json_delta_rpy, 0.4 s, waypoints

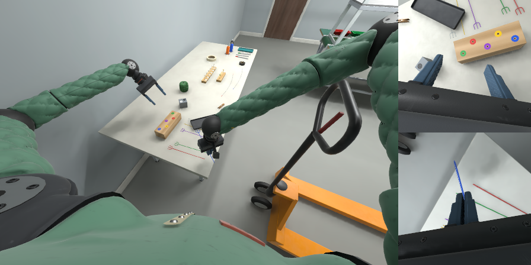R 484 47 74, 4 1 -100, -58 81 -2, 3. L 730 407 168, -8 -63 -77, -75 54 -37, 76. Camera 137 22 670, 61 14 -78, 22 -97 0

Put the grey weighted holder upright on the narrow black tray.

{"right": {"position": {"x": 44.0, "y": 24.3, "z": 55.8}, "rotation": {"roll": 5.5, "pitch": -13.4, "yaw": -5.6}, "grip": 0.00}, "left": {"position": {"x": 27.6, "y": -11.1, "z": -22.5}, "rotation": {"roll": -8.7, "pitch": 6.1, "yaw": 11.3}}}
